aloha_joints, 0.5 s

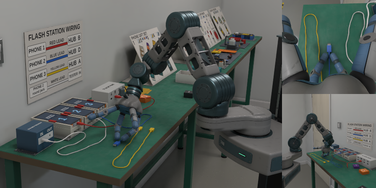R joints 11 64 30 120 -48 37 50, 494 -224 32, 51 40 -76, 1 -89 -46, 125, tips 0 -126 136, 128 0 134, 0 18 158, -18 0 157. Torso joints 568. Base. Camera 1118 1113 645, -45 -84 -29, -89 46 3
[0.187, 1.118, 0.516, 2.099, -0.839, 0.649, 0.875, 0.78, 0.000, -0.126, 0.136, 0.128, 0.000, 0.134, 0.000, 0.018, 0.158, -0.018, 0.000, 0.157, 0.568, 0.000, 0.000, 0.000]

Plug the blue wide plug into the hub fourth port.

[0.179, 1.111, 0.559, 2.096, -0.815, 0.612, 0.847, 0.81, 0.000, -0.126, 0.135, 0.128, 0.000, 0.134, 0.000, 0.024, 0.160, -0.024, 0.000, 0.160, 0.568, 0.000, 0.000, 0.000]
